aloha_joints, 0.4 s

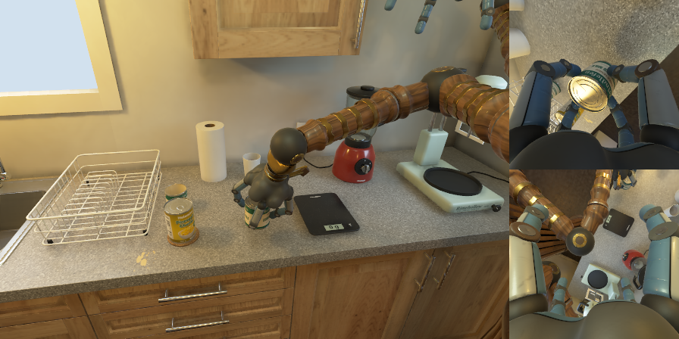R joints 73 108 -32 123 148 -99 143, 342 -208 628, 3 38 -92, 40 -85 -34, 195, tips 0 -110 179, 109 0 179, 0 109 179, -109 0 179. L joints -69 89 106 128 -52 -77 -45, 634 113 119, 42 -18 -89, -86 -40 -32, 72, tips 0 46 178, 46 0 178, -1 -46 177, -45 0 178. Torso joints 412. Camera 230 686 639, 51 -71 -48, -81 -59 0
[-1.205, 1.561, 1.842, 2.236, -0.907, -1.339, -0.784, 0.37, 0.000, 0.046, 0.178, 0.046, 0.000, 0.178, -0.001, -0.046, 0.177, -0.045, 0.000, 0.178, 1.282, 1.887, -0.559, 2.142, 2.581, -1.720, 2.502, 1.00, 0.000, -0.110, 0.179, 0.109, 0.000, 0.179, 0.000, 0.109, 0.179, -0.109, 0.000, 0.179, 0.412]

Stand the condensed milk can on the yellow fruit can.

[-1.106, 1.645, 1.708, 2.128, -1.097, -1.292, -0.575, 0.30, 0.000, 0.022, 0.168, 0.012, 0.000, 0.162, 0.000, -0.012, 0.162, -0.012, 0.000, 0.162, 1.281, 1.887, -0.561, 2.142, 2.580, -1.720, 2.501, 1.00, 0.000, -0.110, 0.179, 0.109, 0.000, 0.179, 0.000, 0.109, 0.179, -0.109, 0.000, 0.179, 0.411]
